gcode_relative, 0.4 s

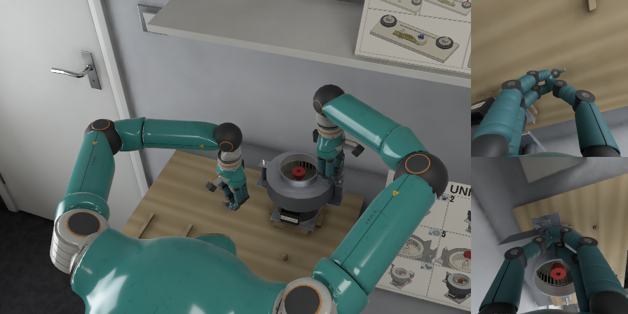R 511 -148 195, -1 -9 -100, -98 21 -1, 0, tips 0 -2 144, 12 5 145, -12 -4 143. L 439 101 80, -1 0 -100, 41 91 0, 0, tips 0 2 143, 12 -6 146, -12 -2 144. Base. Camera -441 -353 1207, 64 32 -70, 39 -92 -6

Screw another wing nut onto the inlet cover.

T1 G91 G1 X0.0 Y0.0 Z0.0 A0.0 B0.0 C0.0 S0.1
T2 G91 G1 X19.8 Y-24.1 Z81.5 A0.5 B2.7 C-22.5 S0.0
